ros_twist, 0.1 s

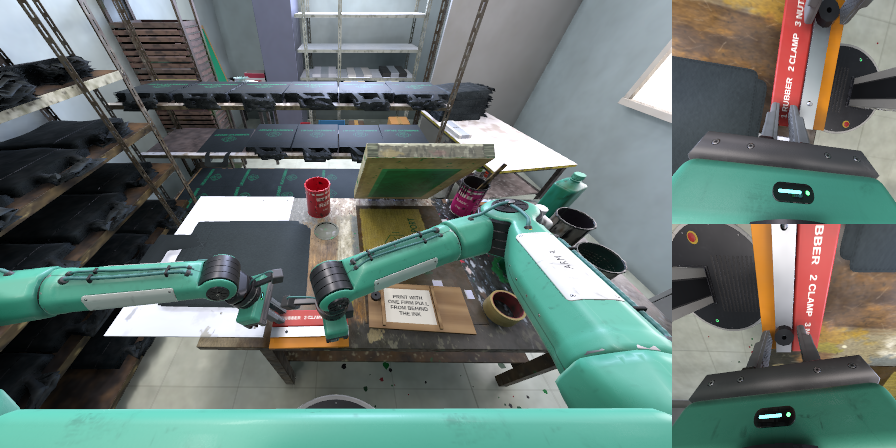R 348 9 40, 0 0 -100, 98 20 0, 38. L 382 148 36, 1 -42 -91, -100 -1 0, 14. Base. Head 0 45. Camera 134 1 625, 71 0 -71, 0 -100 0

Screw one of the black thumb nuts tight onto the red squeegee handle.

right_twist: {linear: {x: 0.000, y: 0.000, z: 0.000}, angular: {x: -0.01, y: 0.04, z: 2.01}}
right_gripper: {position: 0.038}
left_twist: {linear: {x: 0.000, y: 0.000, z: 0.000}, angular: {x: 0.00, y: 0.00, z: 0.00}}
left_gripper: {position: 0.014}
cmd_vel: {linear: {x: 0.000, y: 0.000}, angular: {z: 0.00}}
head: {pan: 0.00, tilt: 0.00}
